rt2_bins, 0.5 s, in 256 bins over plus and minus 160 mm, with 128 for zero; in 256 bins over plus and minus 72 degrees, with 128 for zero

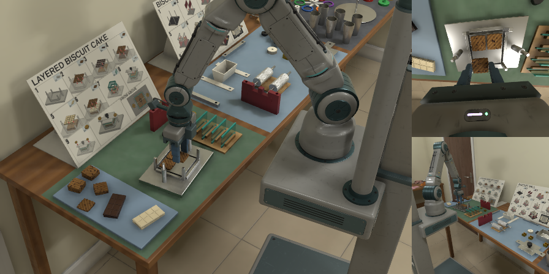R 434 158 889, 0 0 -100, -2 -100 0, 39. Base. Camera -145 1244 1982, 32 -70 -64, -91 -42 1

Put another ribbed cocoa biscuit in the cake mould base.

0 129 128 120 128 128 128 176 128 128 128
